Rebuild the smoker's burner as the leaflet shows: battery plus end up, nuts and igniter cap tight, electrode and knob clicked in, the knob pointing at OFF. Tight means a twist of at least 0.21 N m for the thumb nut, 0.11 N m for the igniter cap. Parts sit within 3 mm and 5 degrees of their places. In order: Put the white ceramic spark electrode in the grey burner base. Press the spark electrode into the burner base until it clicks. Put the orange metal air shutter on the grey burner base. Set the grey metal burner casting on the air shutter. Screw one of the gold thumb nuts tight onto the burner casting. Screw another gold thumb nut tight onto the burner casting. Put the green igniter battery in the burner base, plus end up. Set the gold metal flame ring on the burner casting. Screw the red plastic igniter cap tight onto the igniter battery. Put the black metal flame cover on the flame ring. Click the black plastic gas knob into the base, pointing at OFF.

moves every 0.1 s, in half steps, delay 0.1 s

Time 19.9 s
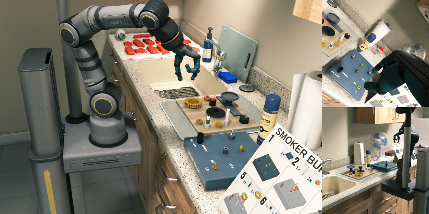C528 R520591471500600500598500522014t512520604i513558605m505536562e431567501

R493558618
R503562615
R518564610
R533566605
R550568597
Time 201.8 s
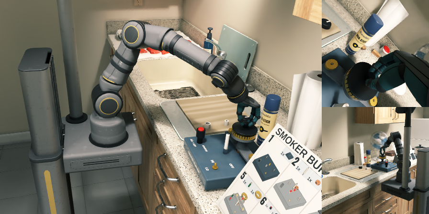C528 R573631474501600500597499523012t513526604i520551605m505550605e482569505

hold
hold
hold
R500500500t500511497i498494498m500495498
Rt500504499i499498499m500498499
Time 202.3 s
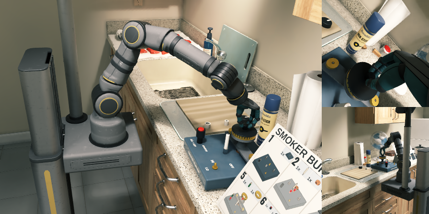C528 R573633474501600500597499523012t513526604i520551605m505550605e482569505

Rt500499500i500501500m500501500
Rt500499500i501501500m500501500
Rt500498500i500502500m500502500
Rt500498500i500502500m500502500
Rt500494500i500506500m500508500
Rt500493500i500507500m500510500
Rt500495500m500508500
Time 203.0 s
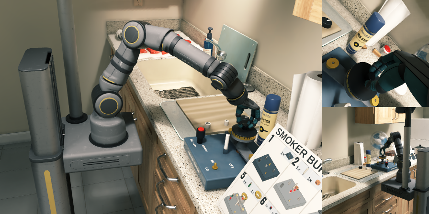C528 R573633474501600500597499523020t513522604i520555605m505554605e482569505

Rm500503500
Ri500502500
hold
R501496502
R501480508
R499466522t500497500i500503500m500503500
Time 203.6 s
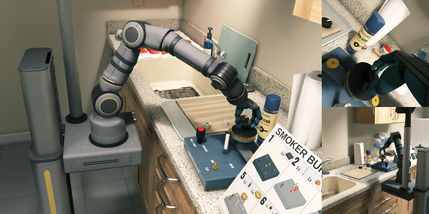C528 R573633474501600500597499523032t513517604i520562605m505561606e482569505

R494482553t500492500i500508500m500508500
R489510588t500490500i500509500m500510500
R491536613
R496546620
R505550621
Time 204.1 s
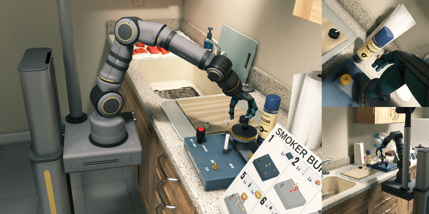C528 R571633490501600500597499523050t512508604i520571605m506571606e475567507

R514550618501500502500
R525552618
R536552612
R546552611e546534561
R555552606
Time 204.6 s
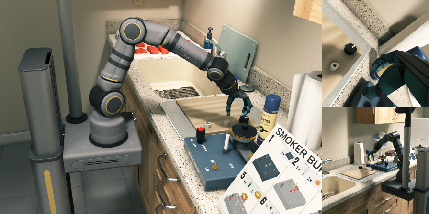C528 R576644516500600500597500523052t512507604i520571605m506572605e478568514

R564550601
R567548593
R561540574500500500500
R546530556
R527516531
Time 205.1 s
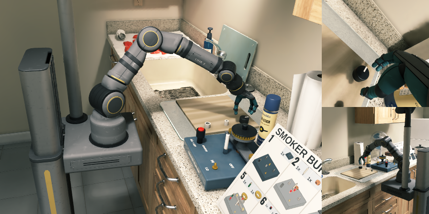C528 R589655537499600500597501523052t512507604i520571605m506572605e490580527

R513506513
hold
hold
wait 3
R501498496
hold
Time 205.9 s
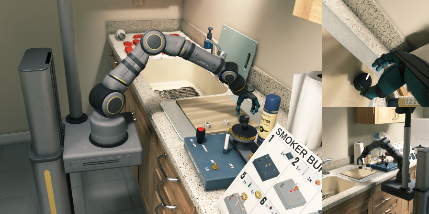C528 R592656539500600500597500523052t512507604i520571605m506572605e493583529

hold
hold
R499512498
R499526498
R499536498
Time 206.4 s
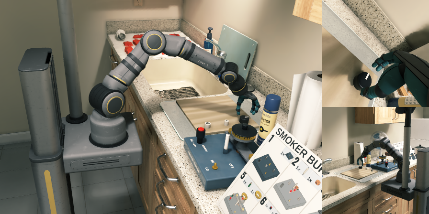C528 R592657539500600500597500523052t512507604i520571605m506572605e493583529

R499534498
R499528498
R501518497
R502510499
hold
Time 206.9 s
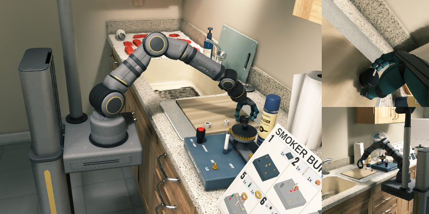C528 R592664539500600500597500523052t512507604i520571605m506572605e495585529

hold
Rt500504500i500496500m500497500
Rt500506500i500494500m500495500
Rm500495500
Rt500505500i500495500m500495500
Rt500504500i500495500m500494500
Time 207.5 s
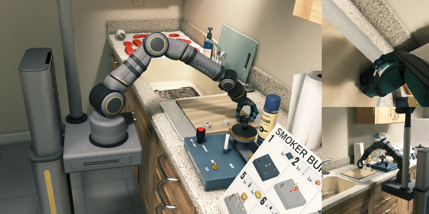C528 R592664539500600500597500523042t513512604i520566605m505567606e495585529

Rt500504500i500495500m500494500
Rt500504500i500495500m500494500
Rt500499500i500501500m500494500
Rt500505499i499499500m500498499
Rt501515497i499494499m500494497
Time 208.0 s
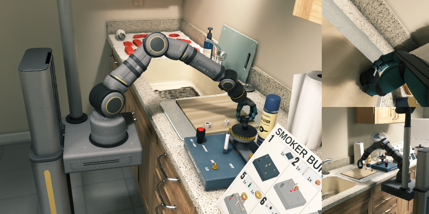C528 R592664539500600500597500523035t512513605i521562605m505560606e495585529

Rt502520496i499492499m500493497
Rt501515498i499494499m500493498
R499498498t501516497i499493499m499492498
R499490498i499492498
R499480498t501517496m500491497
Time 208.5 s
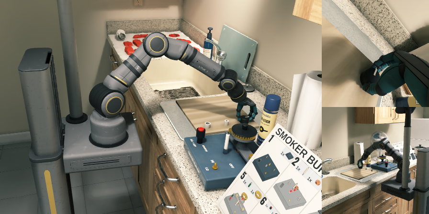C528 R592664539500600500597500523032t513516604i520561605m505561605e495585529

R499468498m500491497
R500462500t501518496
R500470500i499492498
Rt501519495
R501494497i499491498
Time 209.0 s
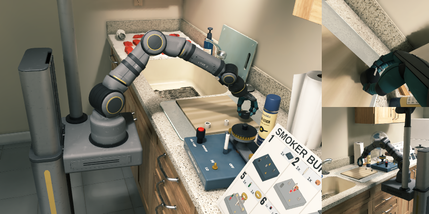C528 R592658539500600500597500523032t512516604i520561605m505561605e494583529

Rt502520495m500490497
hold
R499498496t502520495
R488486483t502521494i498490498m500489496
R475470464
R459448442500502500500t502522494
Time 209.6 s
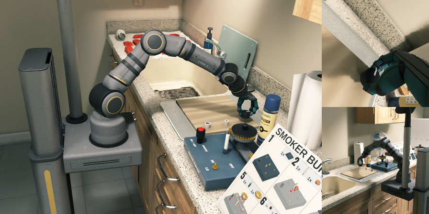C528 R591657538500600500597500523031t513517604i520561605m505561605e493583528

R447434425i499489498
R440426415500504500500
R438424409
R438422409501504502500
R438424409
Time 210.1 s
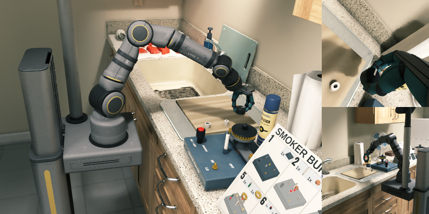C528 R580643523501600500598499521031t513517604i520560605m506561605e481571519

R435432408
R433444402499502503500
R435464393499504503500
R440482385
R447494379
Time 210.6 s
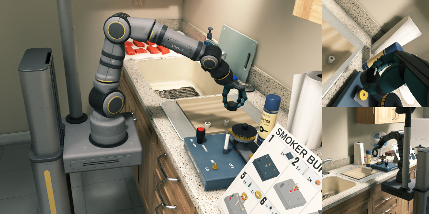C528 R566630502500600500598500519031t513517604i520560605m506561605e465564505

R454498374500504500500
R458506375
R462514376500504500500
R464530379
R466546385498504501500e565508531
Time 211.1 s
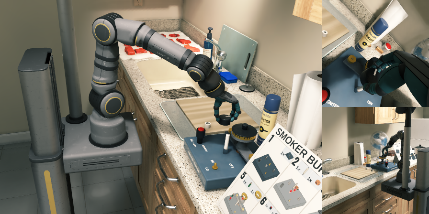C528 R555630475501600500599499517031t513517604i520560605m506561605e460564499

R467566397e586516530
R474580410498504501500e592524517
R479578431e578526499
R486566452
R492540475
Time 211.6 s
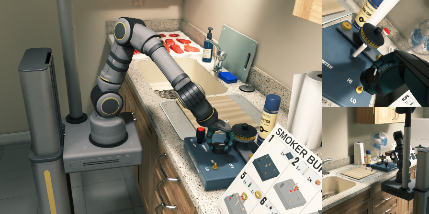C528 R548644453500600500599500514031t513517604i520560605m506561605e477567503

hold
hold
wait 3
R503500501
hold
hold
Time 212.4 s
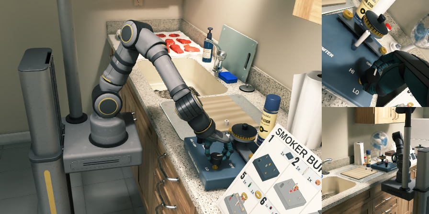C528 R547649450500600500599500514031t513517604i520560605m506561605e481569502

hold
R501504502502502499500
R501510502503504501500
R500516500
R500520500
R500522500
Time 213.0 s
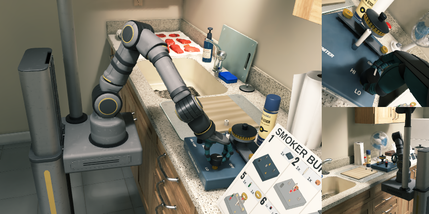C528 R547651451500600501599500512031t513517604i520560605m506561605e482569502

R500522500
R500516500
hold
hold
hold
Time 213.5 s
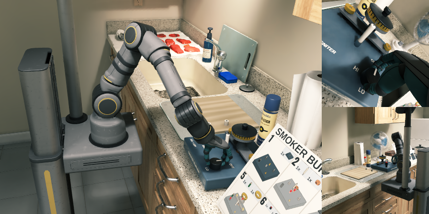C528 R547654451500600501599500512031t512517604i520560605m506561605e484570501

Rt503524493i498488497m499488496
R503502501t503525493
R502506499
R500510500
R500516500
R500520500
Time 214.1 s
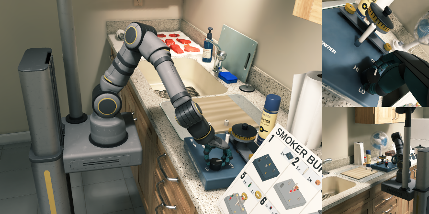C528 R547655451500600501599500512031t513517604i520560605m505560605e484570501

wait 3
R500514500
hold
Rt502523494i499490498m500489497
R500508500t501519495i499492498m500491497
R500502500t501516497i499494499m500493499
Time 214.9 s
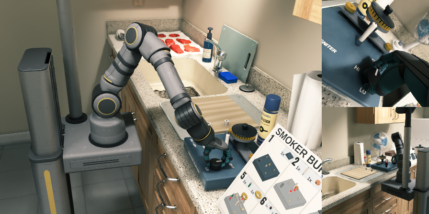C528 R547656451500600501599500512031t513517604i520560605m505560604e484571501

R500496500t501513497i499495499m500494499
R500492500t501512498i499495499
Rt501510498i499496499
Rm501494498
Rt501509498
hold
Rt500508499m500495499
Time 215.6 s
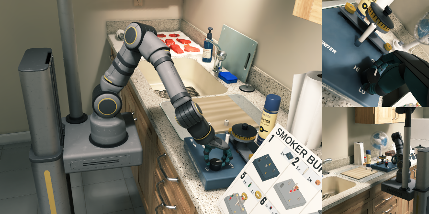C528 R547655451499600501599500512033t513516604i520561605m505561605e484570501

Rt500506499i500497499m500496499
Rt500502500i500499500m500499500
Rt500499500i500501500m500501500
Rt500499500i500501500m500501500
Rt500498500i500502500m500502500
Rt500498500i500503500m500502500
Rt500495500i500506500m500506500
Rt500494500i500507500m500507500
hold
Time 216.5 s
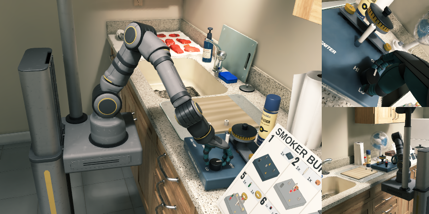C528 R547654451500600501599500512040t513513605i520565605m505565605e483570501

hold
hold
hold
R500496500
R500482500
R496462501
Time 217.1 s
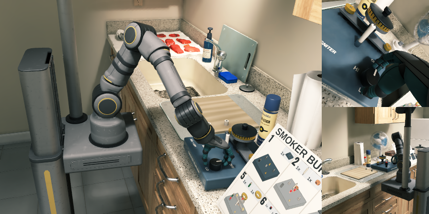C528 R546654451499600501599500512050t513508605i520570605m505571605e483570501

R484438508
R465422514
R446420522
R437426525
R432432525
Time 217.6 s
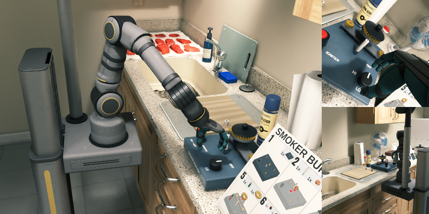C528 R540640454500600501599500512050t513508605i520570605m505571605e468565500

R434430522
R443434519497500499500
R457448517
R474470511
hold
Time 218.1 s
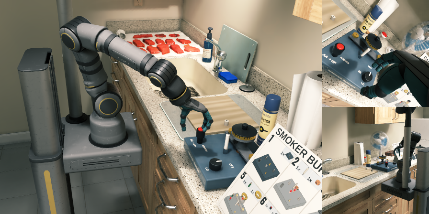C528 R527627458501600500599499512050t513508605i520570605m505571605e436567491

R498496501
hold
hold
hold
hold
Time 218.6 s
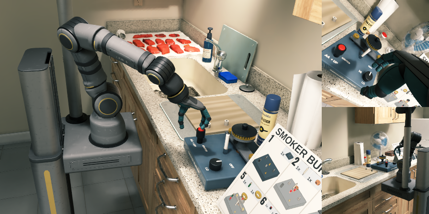C528 R526626458500600500599500512050t513508605i520570605m505571605e434567492

hold
hold
hold
hold
hold
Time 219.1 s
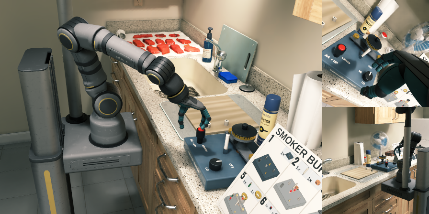C528 R526626458500600500599500512050t513508605i520570605m505571605e434567492

done
